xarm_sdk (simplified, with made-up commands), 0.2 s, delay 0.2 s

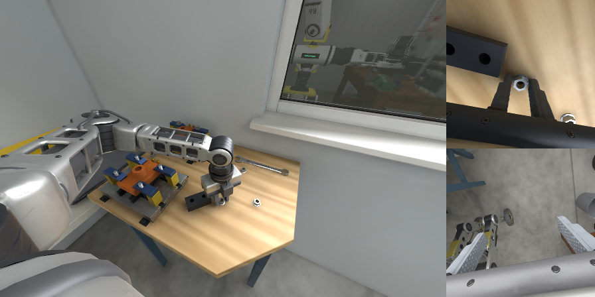R 269 -419 206, 0 0 -100, -7 -100 0, 110. L 376 166 16, 0 0 -100, 79 -61 0, 27. Base. Camera 118 37 455, 71 34 -61, 43 -90 0
right.set_servo_cartesian([269.2, -419.1, 205.6, -179.8, -0.2, -4.3])
right.set_gripper_position(850)
left.set_servo_cartesian([375.9, 166.2, 15.5, -179.8, -0.1, 52.3])
left.set_gripper_position(206)
base.move(0.0, 0.0, 0.0)

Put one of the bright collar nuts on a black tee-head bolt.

left.set_servo_cartesian([375.6, 166.3, 15.6, -180.2, 0.1, 52.3])
left.set_gripper_position(0)
base.move(-0.2, 0.0, 0.0)
